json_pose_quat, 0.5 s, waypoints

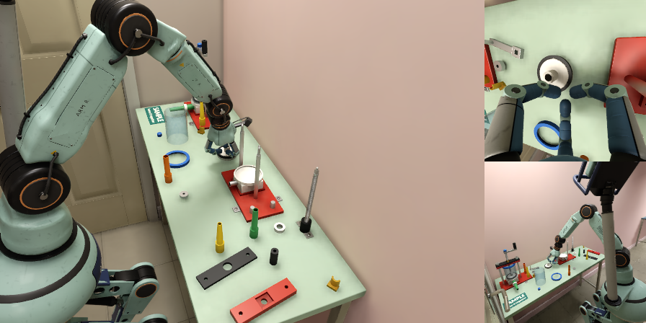R 478 231 44, 19 29 -94, -48 -80 -35, 15, tips 0 -16 132, 13 8 132, -13 8 132. Base. Camera 158 -691 741, 31 73 -60, 93 -36 3
{"arm": {"position": [0.478, 0.231, 0.044], "rotation": [0.170, -0.948, 0.263, -0.054], "gripper": 0.015, "thumb": [0.000, -0.016, 0.132], "index": [0.013, 0.008, 0.132], "middle": [-0.013, 0.008, 0.132]}, "base": [0.000, 0.000, 0.000]}

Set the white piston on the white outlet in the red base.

{"arm": {"position": [0.497, 0.261, 0.063], "rotation": [-0.002, -0.991, 0.134, -0.005], "index": [0.014, 0.008, 0.132]}}
